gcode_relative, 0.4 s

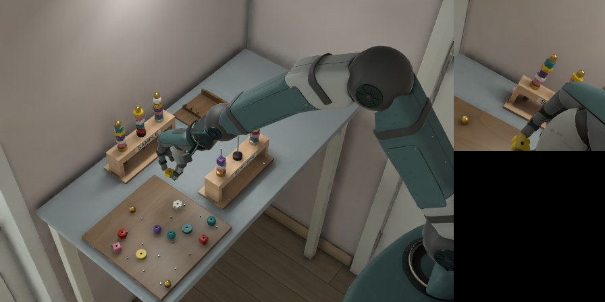R 619 229 107, -1 22 -98, 100 6 1, 11, tips 15 28 124, 15 63 126, 7 44 71. Base. Camera -91 673 1090, 51 -44 -74, -64 -76 2

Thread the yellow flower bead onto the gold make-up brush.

G91 G1 X-35.4 Y-64.1 Z56.9 A-0.2 B0.1 C-5.1 S6.8
